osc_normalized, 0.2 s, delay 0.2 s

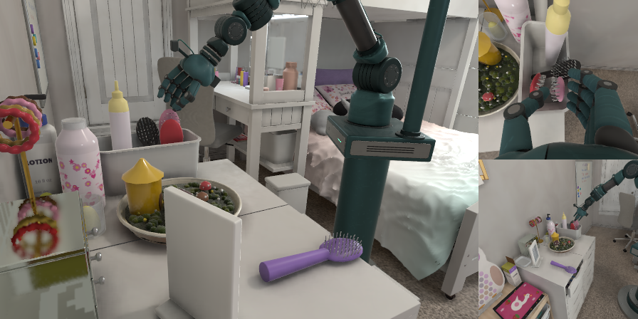R 684 340 217, 60 19 -78, 50 -85 18, 30, tips 0 -25 144, 35 24 147, 12 23 147, -12 23 147, -35 23 147. Camera 471 1232 384, 3 -94 -35, -100 -4 3

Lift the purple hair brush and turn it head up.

[-0.108, 0.126, 0.008, -0.096, -0.054, 0.193, 0.28, 0.000, 0.000, 0.000, 0.000, 0.000, 0.000, 0.000, 0.000, 0.000, 0.000, 0.000, 0.000, 0.000, 0.000, 0.000]
